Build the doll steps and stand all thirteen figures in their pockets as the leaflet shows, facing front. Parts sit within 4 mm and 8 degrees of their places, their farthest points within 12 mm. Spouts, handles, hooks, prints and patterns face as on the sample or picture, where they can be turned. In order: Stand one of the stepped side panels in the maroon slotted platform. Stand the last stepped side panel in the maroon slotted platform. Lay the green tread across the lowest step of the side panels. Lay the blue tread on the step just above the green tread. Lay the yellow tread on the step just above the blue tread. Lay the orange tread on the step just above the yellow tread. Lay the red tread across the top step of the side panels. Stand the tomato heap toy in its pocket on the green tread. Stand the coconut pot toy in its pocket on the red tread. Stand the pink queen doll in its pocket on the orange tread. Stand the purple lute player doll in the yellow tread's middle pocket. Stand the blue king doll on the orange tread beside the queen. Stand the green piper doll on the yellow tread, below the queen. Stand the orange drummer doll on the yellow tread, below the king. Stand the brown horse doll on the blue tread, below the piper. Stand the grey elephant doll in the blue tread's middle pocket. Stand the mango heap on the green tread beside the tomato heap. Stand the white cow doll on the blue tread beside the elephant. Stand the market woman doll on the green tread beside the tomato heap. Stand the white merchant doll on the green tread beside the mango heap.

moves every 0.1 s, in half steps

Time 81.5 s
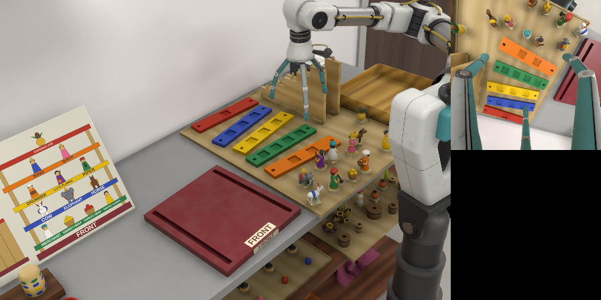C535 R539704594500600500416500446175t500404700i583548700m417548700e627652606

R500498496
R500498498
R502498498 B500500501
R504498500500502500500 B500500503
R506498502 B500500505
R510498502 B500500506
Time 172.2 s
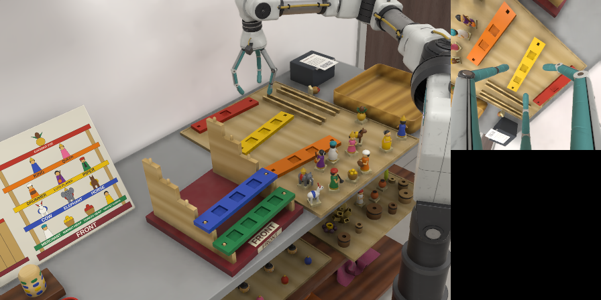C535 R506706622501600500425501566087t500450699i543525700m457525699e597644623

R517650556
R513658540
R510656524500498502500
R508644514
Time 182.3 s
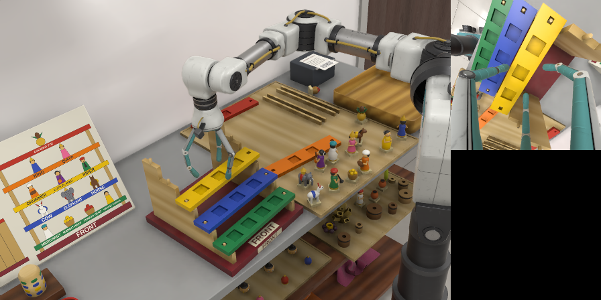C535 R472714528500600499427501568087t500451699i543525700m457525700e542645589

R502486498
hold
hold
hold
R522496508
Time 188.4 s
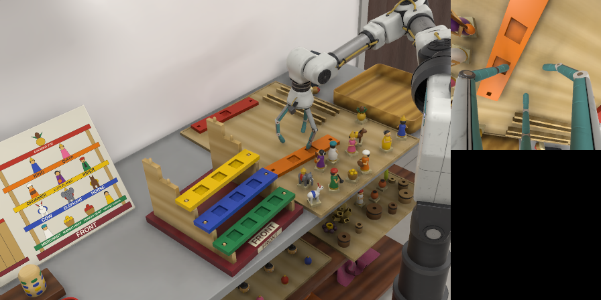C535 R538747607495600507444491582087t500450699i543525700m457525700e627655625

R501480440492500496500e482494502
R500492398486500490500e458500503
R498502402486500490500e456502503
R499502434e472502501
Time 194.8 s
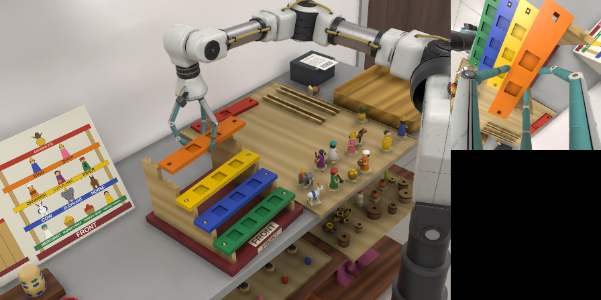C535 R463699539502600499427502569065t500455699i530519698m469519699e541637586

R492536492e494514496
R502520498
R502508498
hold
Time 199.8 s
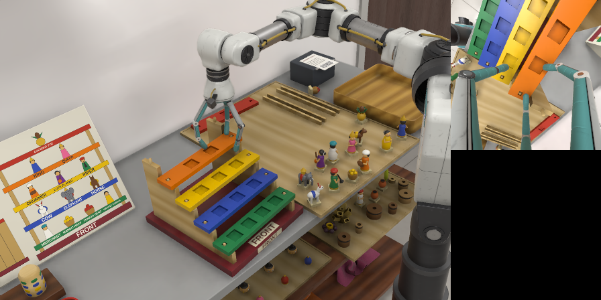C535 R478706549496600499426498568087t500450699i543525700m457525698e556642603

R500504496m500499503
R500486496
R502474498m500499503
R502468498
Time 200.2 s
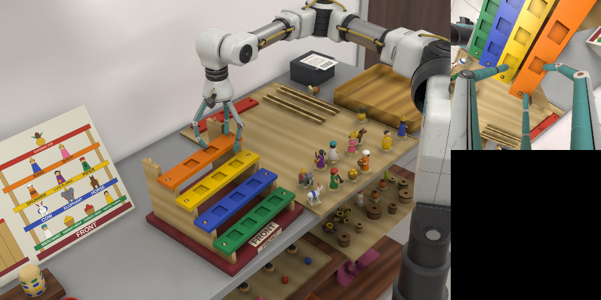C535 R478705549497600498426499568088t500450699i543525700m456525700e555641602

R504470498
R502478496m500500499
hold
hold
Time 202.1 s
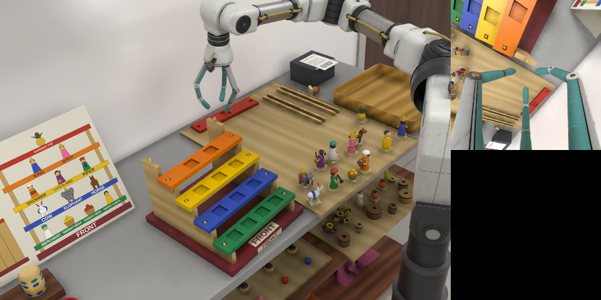C535 R476693581490599507431488571051t500467699i527516699m473515699e568637611

R497570650512506508500
R497570648512506508500m499501500
R497572648512504508500
R495570650512504508500e534532519
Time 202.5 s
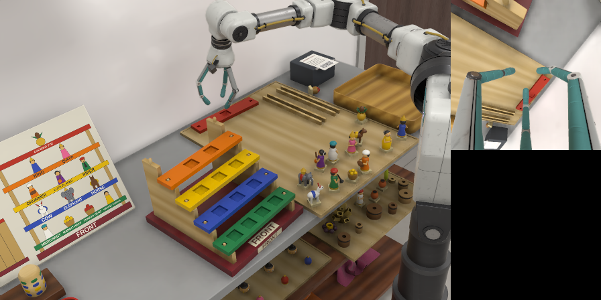C535 R475705606486598513434481572056t500466699i530517699m470517699e575643615

R495570650512506508500
R497570648512506508500
R497570648512506508500
R495572648510504508500
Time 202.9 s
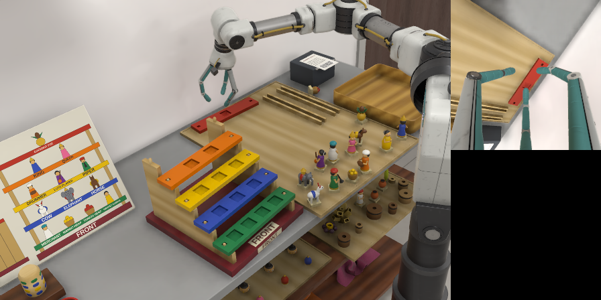C535 R474717631483597519437474573056t500466699i530517699m470517699e579648617

R495574648510504506500e494534496
R495578646510504506500e486534490
R498580634510504508500e476536490
R498580616510504508500
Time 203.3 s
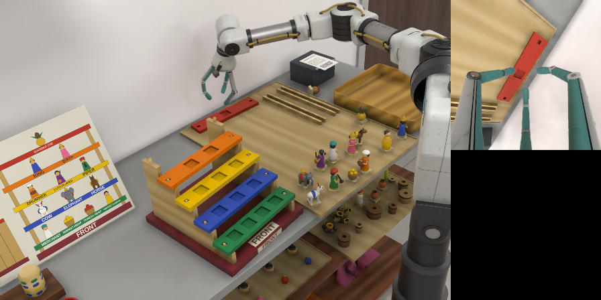C535 R473729656480595524439469573056t500466699i530517699m470517699e577653617

R500572584510504506500
R501556550
R500534522
R502518506
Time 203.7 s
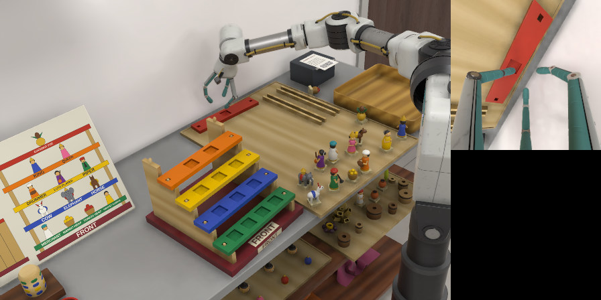C535 R472740668479594527441465573056t500466699i530517699m470517699e574659615

R502506500502500502500
hold
hold
hold
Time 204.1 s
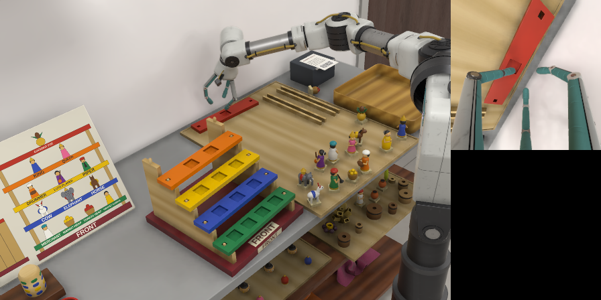C535 R472741668478593528442464573056t500466699i530517699m470517699e575659615

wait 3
R502494496
hold
hold
R500512500
R498526502
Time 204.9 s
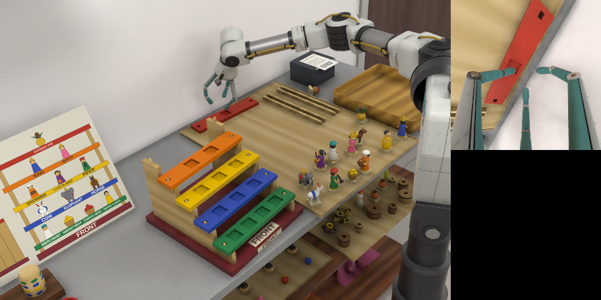C535 R472741668478593528442464573056t500466699i530517699m470517699e574659615

R498534502
R500530500
R504518492498500500500
R510510486
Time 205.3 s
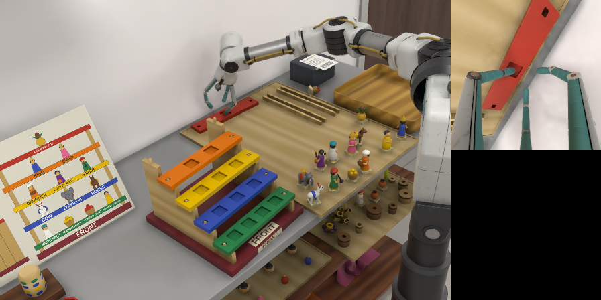C535 R472747669478593528442464573056t500466699i530517699m470517699e573662614

R518504476494502496500
R529502465490502492500
R537500453486500490500
R541502445482500488500
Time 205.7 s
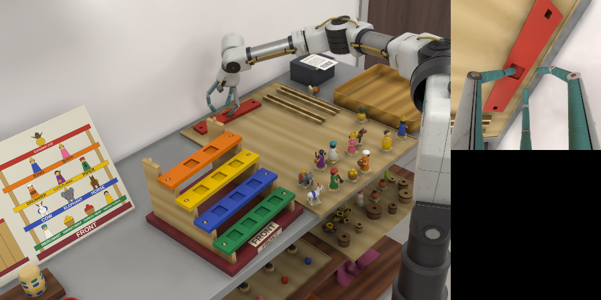C535 R475748664481595524441470575055t500467699i530517699m470517699e575662615

R545502443482500486500t500498501e514490506
R543502445482500486500
R539502451484500488500
R533502461486500490500t500495500i502501500m498501500
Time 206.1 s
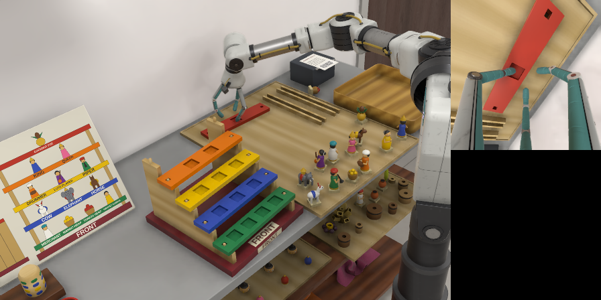C535 R482749655488598514439481577055t500467700i530517699m470517699e578660617

R520494474488500490500t500488500i507504500m493504500
R512486484488500490500t500481500i511507500m489507500
R510482484486500488500t500481500i511506500m489506500
R512480480482500486500t500494500
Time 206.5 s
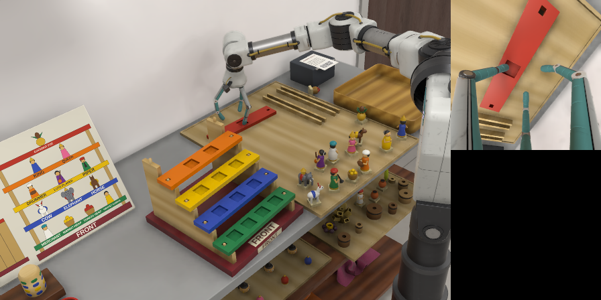C535 R485748651494600507438490578085t500447700i540523699m460523699e577659616

R514482480484500488500t500502500
R510488484t500505500
R508492490494500496500
hold
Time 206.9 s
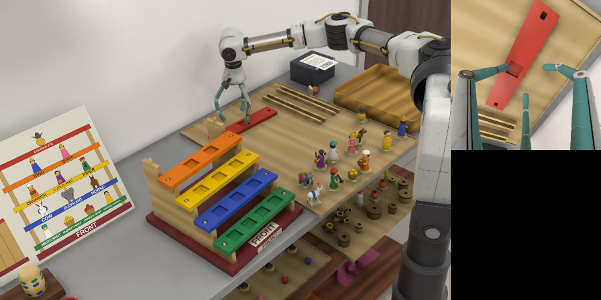C535 R487746649499600500438499579087t500450700i543525699m457525699e574659615

hold
hold
R514498482
R525500468502498498500
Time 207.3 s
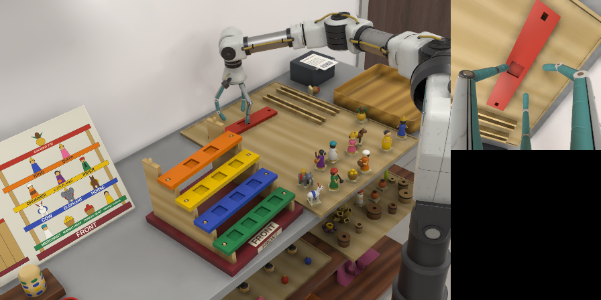C535 R488746648500600499438500579086t500450700i543525699m457525699e574659615

R527504470
R518506480
R508514490500500500500
R502520494
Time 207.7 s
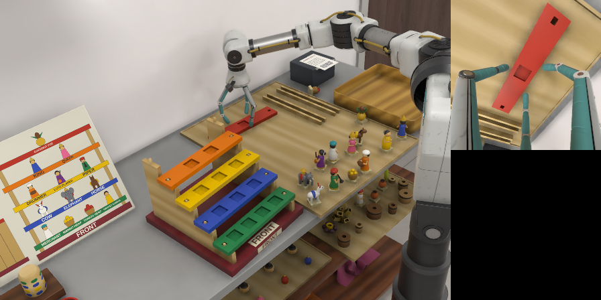C535 R491748645500600500437500578086t500450700i543525699m457525699e578659617

R502522496
R502520496
R502514496
hold
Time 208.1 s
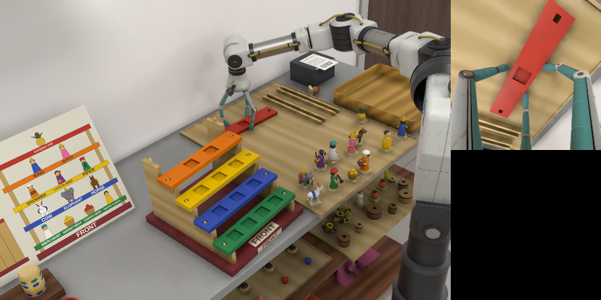C535 R491752645500600500437500578087t500450700i543525699m457525699e578661616

R502500498
Rt500503500i497499500m503499500
Rt500508500i493496500m507496500
Rt500512500i490494500m510494500
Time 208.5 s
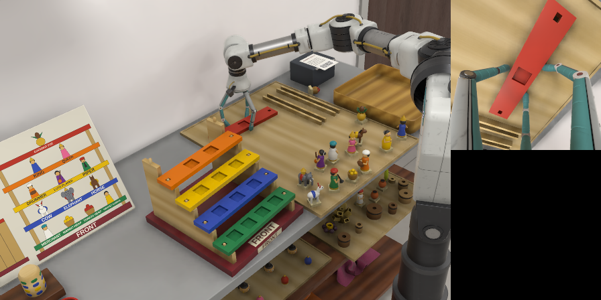C535 R491752645500600500437500578079t500454700i540523699m460523699e578661616

Rt500512500i490494500m510494500
Rt500503500i497497500m502497500
Rt500508498i493493498m506493498
Rt500514497i487488497m513488497
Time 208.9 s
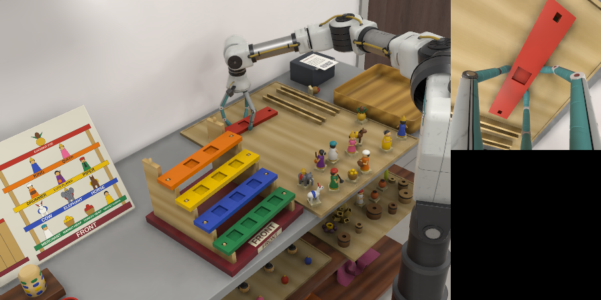C535 R491752645500600500437500578070t500456700i534522699m466521699e578661616

Rt500516497i487488497m513488497
Rt500517497i491489498m510489498
Rt500515498i494489498m506489498
R502492496i495488498m505488498
R502488496
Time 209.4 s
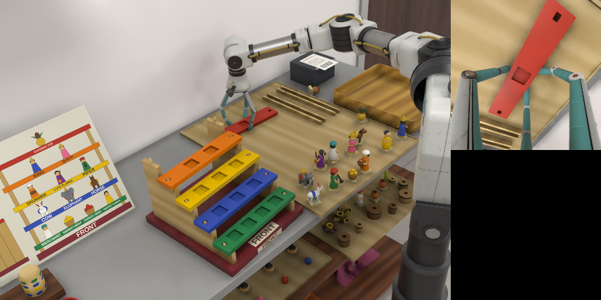C535 R491752645500600500437500578065t500456699i530520699m470520699e578661616

R502480496i495487498m504487498
R502470496
R502462496i496487498e494482502
R502462496
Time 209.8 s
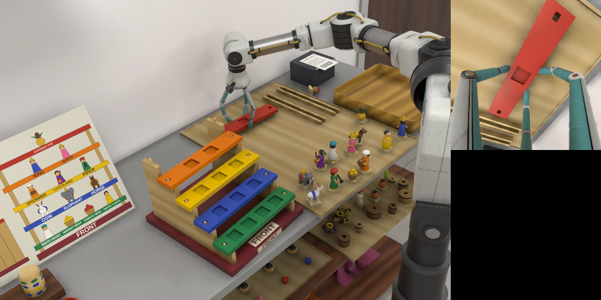C535 R491748645500600500437500578066t500455699i531519699m470519699e578659617

R502468496i497487498m503488498
R502478496
R500486498i498488498m502488498
hold
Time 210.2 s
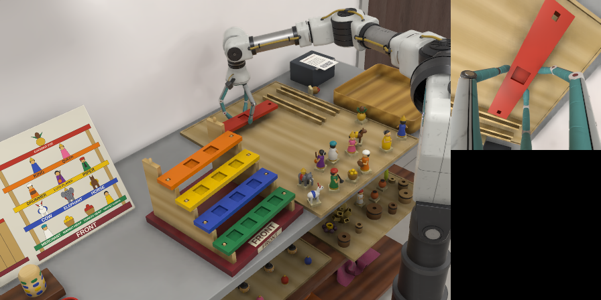C535 R491745645500600500438500578066t500454699i531519699m469519698e579657617

R500494496
R502494496
hold
hold
hold
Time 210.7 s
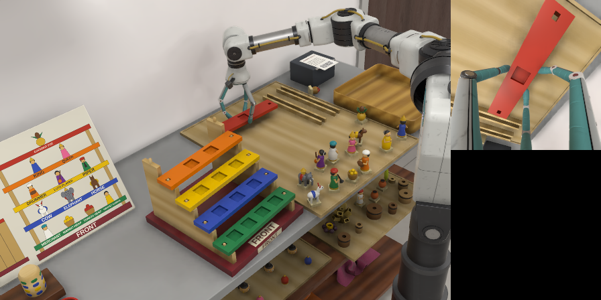C535 R491744645500600500437500578066t500454699i531519698m469519698e579657617

R502480496
R502460494
R498426490500498500500
R496394480
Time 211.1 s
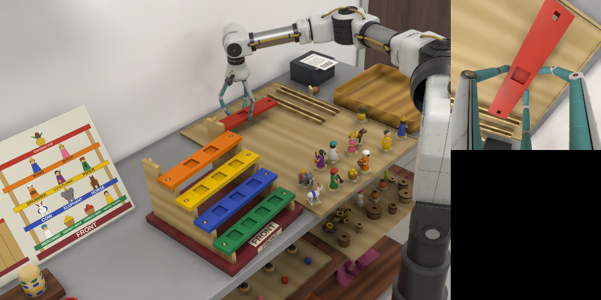C535 R491740645500600500437500578066t500454699i531519698m469519698e579655617

R487368464500496500500
R481354446500494500500e486446496
R469356423e476442488
R462364403500494498500t500517497i498488499m501488499
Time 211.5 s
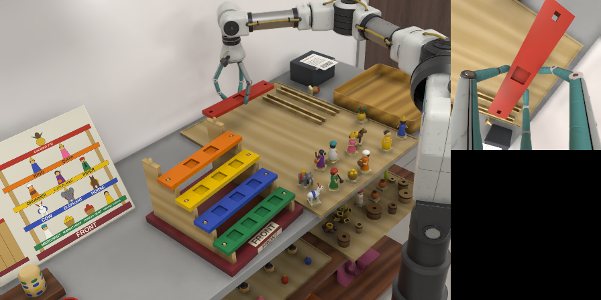C535 R488718638500600500435500576066t500454699i531519698m469519698e579647617

R454384383500494498500
R448400369500494498500
R443418359498494498500
R441432353498494500500e437468459
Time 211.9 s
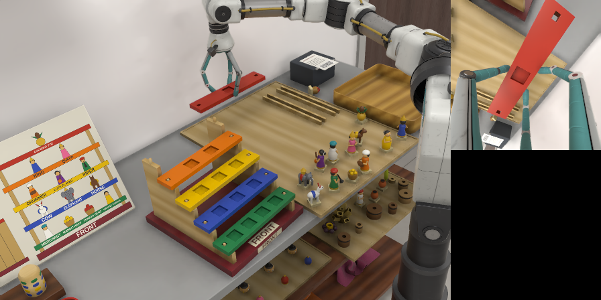C535 R480702618501600500433500574066t500454699i531518699m469518699e571640613

R439440349498494500500
R439444347
R439448345500496500500
R437448347500494500500e423474431
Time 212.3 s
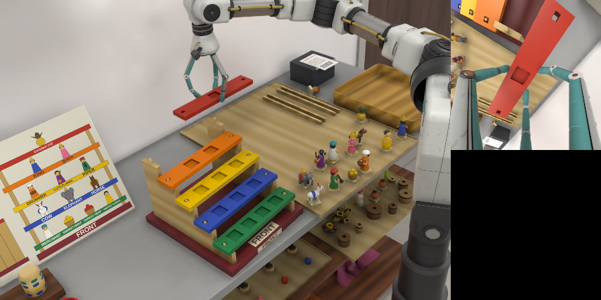C535 R469693594501600500431501572066t500454699i531518699m469518699e559635604

R437450347e417470420
R437452345498496500500e420470412
R437464343498496500500e420476404
R439476347498494500500
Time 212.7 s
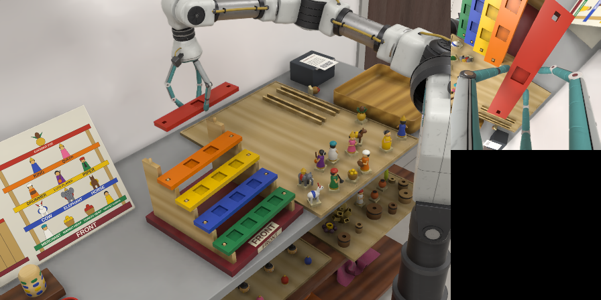C535 R458685570501600499429501570066t500454699i531518699m469518699e546630591

R447508363500494500500
R458536389500494502500
R473550429
R487546464
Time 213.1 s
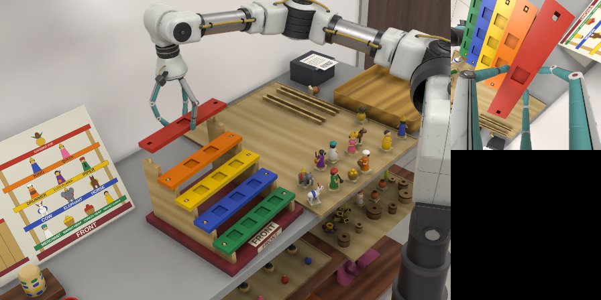C535 R450689550501600499427501568066t500454699i531518699m469518699e537632579

R498532488
R502518496
R502508498
R502502496
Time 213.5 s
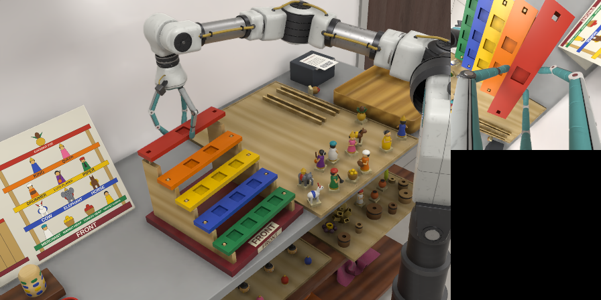C535 R450694549500600499427501568066t500454699i531518699m469518699e536634579

hold
hold
R500500498
R498502500502498498500
R498504500
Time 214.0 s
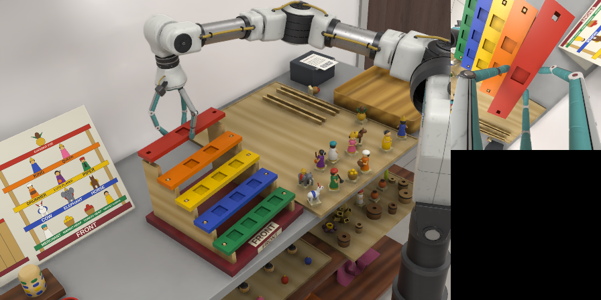C535 R450694549501600499426501568066t500454699i531518699m469518699e536635579

R500506498
R502508498
R502512498
R502518498
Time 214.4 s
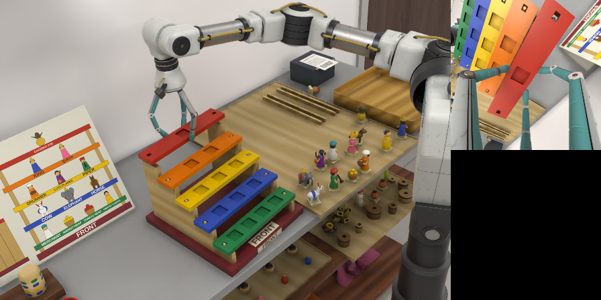C535 R449696550501600500426501567066t500454699i531518699m469518699e536635578

R502522498
R502518496
R502510496t500513498i498493499m502493499
Rt500504500i499497500m500497500
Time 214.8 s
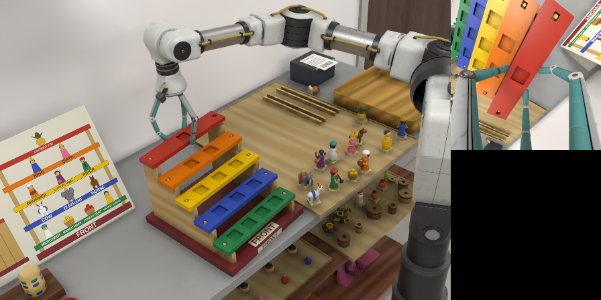C535 R449699550501600500426501567066t500454699i531518699m469518698e536637578

R502504496t500499500i501500500m499500500
Rt500499500i502500500m498500500e500500500
Rt500499500i502501500m498501500
Rt500498500i503501500m497501500
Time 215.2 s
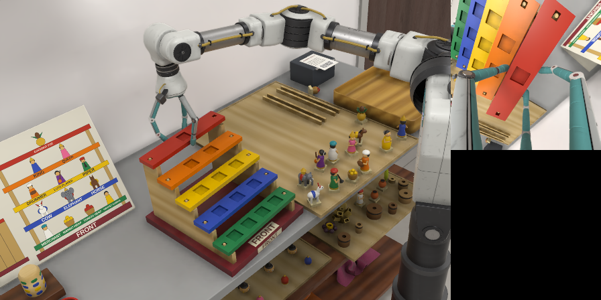C535 R449699550501600500426501567070t500451699i532520699m468520698e536637579

Rt500495500i507503500m493503500
Rt500495500i510505500m490505500
Rt500498501i508504501m492504501
Rt500502501m496502501
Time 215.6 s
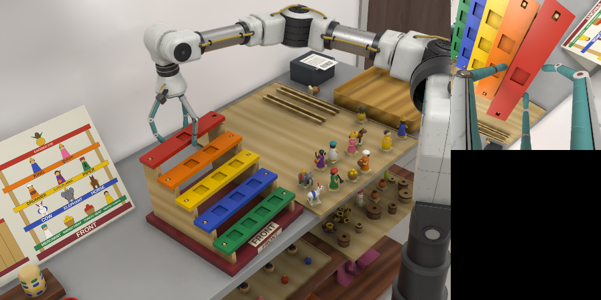C535 R449700550501600500426501567088t500446699i542524699m458524699e536637579

R502494496t500504500
R502488496
R502478496
R502466498
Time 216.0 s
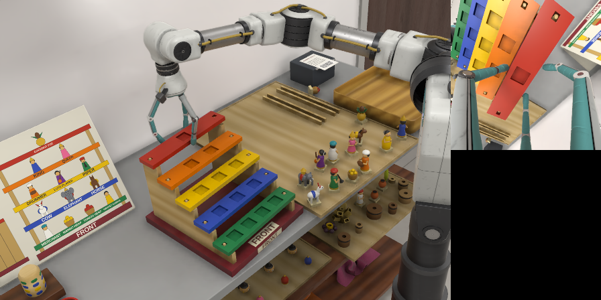C535 R449698550501600500426501567087t500450699i543525700m457525699e536636578

R502458498
R502462498
R502474496
hold
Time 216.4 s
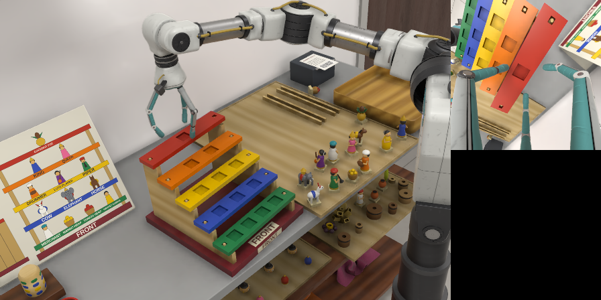C535 R449693550501600500426501567087t500450699i543525700m457525699e536634578

hold
hold
R524496506500500502500
R550494515498500504500e541498561
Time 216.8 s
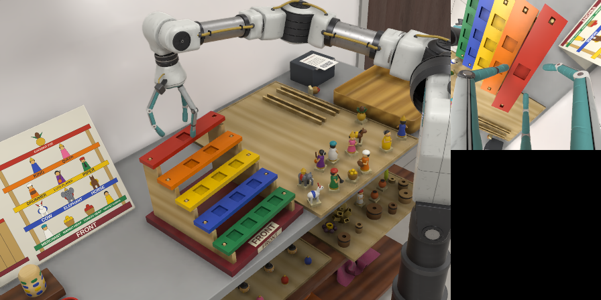C535 R451692550501600500426501567087t500450699i543525700m457525699e536634578

R580494527496500506500
R597492532494500508500
R595496530
R580500523496500504500
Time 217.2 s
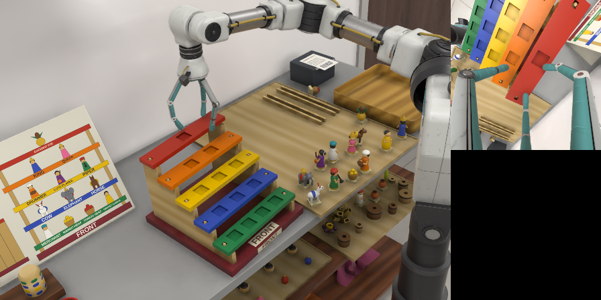C535 R465692555497600497426499567087t500450699i543525700m457525699e548634594

R550510513
R524518504498500500500
R508528498
R502532496
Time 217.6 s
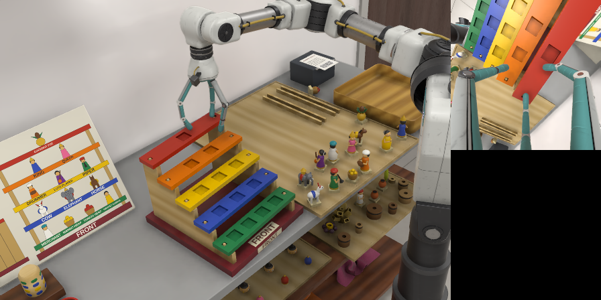C535 R469694557496600496426499567087t500450699i543525700m457525699e553636599

R502532496
R502528496
R502526496
R500522496
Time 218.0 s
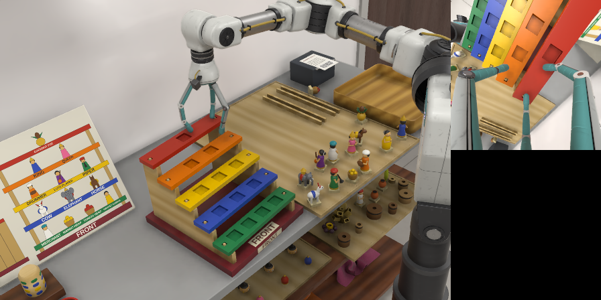C535 R469696557496600499426498567087t500450699i543525700m457526697e553637599

R500504496m499499503
R500486498e506492504
R500476498m499499504
R502470498m499499502
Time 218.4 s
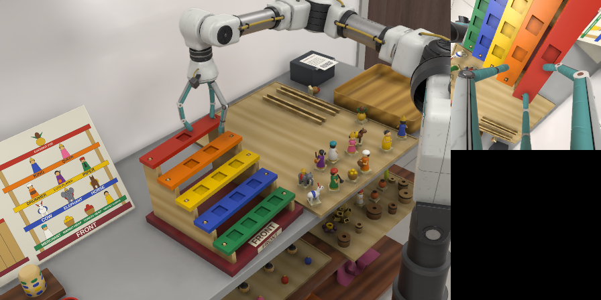C535 R469695557497600497426500567088t500450699i543525700m456525701e553636599

R504470496
R504476496m501500499
R502486496
hold
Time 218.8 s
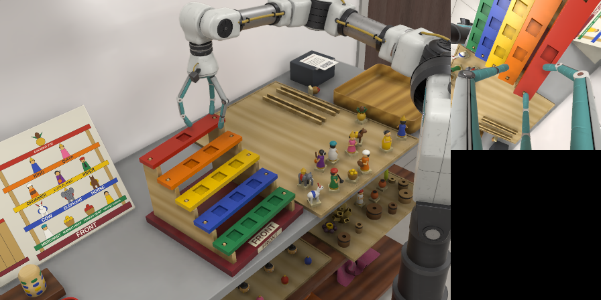C535 R469691557496600496426500567087t500450699i543525700m457525700e553634599

Rm500500499
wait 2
R504478500t500506500i495497500m505497500
R510460508500496500500t500511500i490494500m510494500
R531454541502488500500t500512500i490494500m510494500
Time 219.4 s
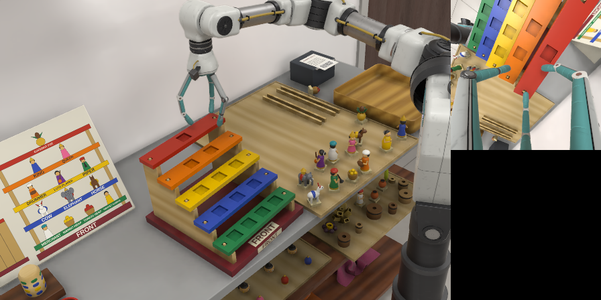C535 R469689557496600496426500567074t500457699i538522700m462522699e553633599

R557466575502480500500t500512500i489494500m510494500
R580492610502474500500t500503499i495497499m504498499e589508570
R594514626502474500500t500508499i489494498m511494498e609518578
R598534634502474500500t500502500i498499500m502499500
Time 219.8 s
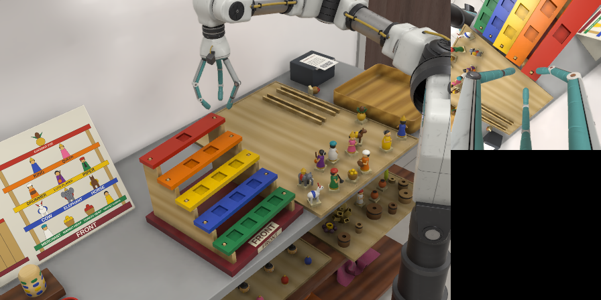C535 R480686572496600497418499557051t500467699i527515699m473516698e565633609

R598544632502476500500t500504500i495497499m504497500
R596550632502474498500t500499501i503502501m497501501
R596552630502474498500m498501501
R596552630502472498500
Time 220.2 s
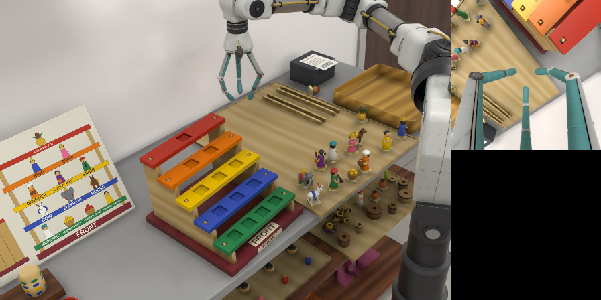C535 R495694594497600497411499545048t500469699i526515699m474515699e584640619

R598552630502472500500i501500500e619530536
R598552632504472500500e615528528
R598554632504472498500e610520520
R598554632504472498500
